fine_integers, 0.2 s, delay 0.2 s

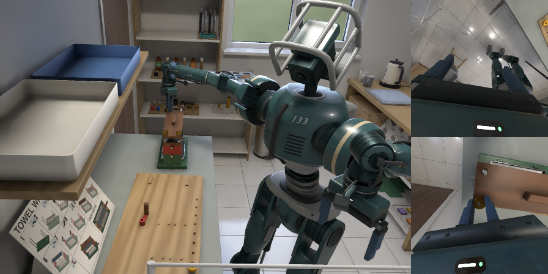R 142 -767 195, 0 0 -100, 14 99 0, 24. L 298 388 370, 0 0 -100, 0 -100 0, 110. Base. Camera 864 690 887, -48 -74 -47, -85 53 4
14203,-76698,19464,-2251,-31333,-16,2410,29778,38829,37027,-31413,-8,-6,11000,0,0,0

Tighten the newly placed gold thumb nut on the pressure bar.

14205,-76692,19459,-9810,-29845,-15,7,29742,38829,37010,-31414,-8,-5,11000,-5,-1,0
